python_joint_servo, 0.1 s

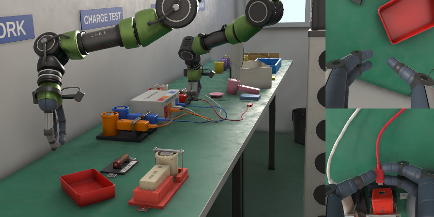R joints 18 -3 76 -42 -64 -93, 402 -398 840, 0 0 -100, -2 100 0, 9, tips 0 -14 128, 12 12 130, -12 12 130. L joints 14 20 60 -40 -86 -80, 536 409 917, -1 -1 -100, -34 94 0, 24, tips 0 21 146, 12 -20 146, -12 -21 147. Torso joints 835. Base. Camera -116 1325 1263, 35 -90 -24, -94 -35 -5
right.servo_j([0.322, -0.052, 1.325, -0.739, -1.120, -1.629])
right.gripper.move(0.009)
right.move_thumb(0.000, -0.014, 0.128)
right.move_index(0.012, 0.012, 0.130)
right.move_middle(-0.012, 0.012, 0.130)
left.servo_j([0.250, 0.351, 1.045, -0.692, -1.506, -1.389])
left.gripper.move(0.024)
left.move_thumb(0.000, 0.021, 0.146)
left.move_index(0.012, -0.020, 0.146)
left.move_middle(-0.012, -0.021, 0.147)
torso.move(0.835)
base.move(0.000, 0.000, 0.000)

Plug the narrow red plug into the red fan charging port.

right.servo_j([0.321, -0.050, 1.320, -0.742, -1.117, -1.625])
right.gripper.move(0.000)
right.move_thumb(0.000, -0.008, 0.125)
right.move_index(0.012, 0.008, 0.128)
right.move_middle(-0.012, 0.008, 0.128)
left.servo_j([0.251, 0.351, 1.046, -0.692, -1.506, -1.389])
left.gripper.move(0.025)
left.move_index(0.012, -0.019, 0.147)
left.move_middle(-0.012, -0.020, 0.147)
